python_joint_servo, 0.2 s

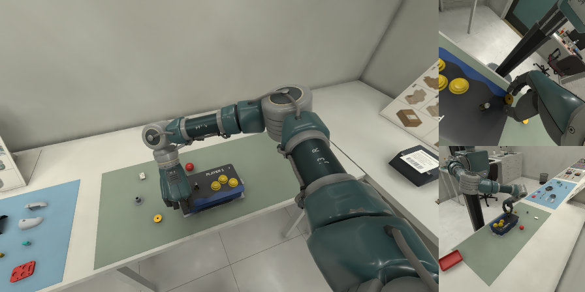R joints 88 22 -108 86 -58 91 58, 429 -30 65, 0 -1 -100, -100 -3 0, 29, tips 14 25 124, 24 69 126, 6 69 125, -10 40 66, -22 39 59. Torso joints 680. Base. Head -20 46. Camera 130 -30 600, 65 -24 -72, -34 -94 0
arm.servo_j([1.544, 0.382, -1.882, 1.509, -1.019, 1.584, 1.011])
arm.gripper.move(0.029)
arm.move_thumb(0.014, 0.025, 0.124)
arm.move_index(0.024, 0.069, 0.126)
arm.move_middle(0.006, 0.069, 0.125)
arm.move_ring(-0.010, 0.040, 0.066)
arm.move_little(-0.022, 0.039, 0.059)
torso.move(0.680)
base.move(0.000, 0.000, 0.000)
head.move(-0.351, 0.799)

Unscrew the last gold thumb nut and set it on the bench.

arm.servo_j([1.529, 0.542, -1.857, 1.604, -0.962, 1.320, 1.395])
arm.move_middle(0.006, 0.068, 0.125)
arm.move_ring(-0.010, 0.040, 0.065)
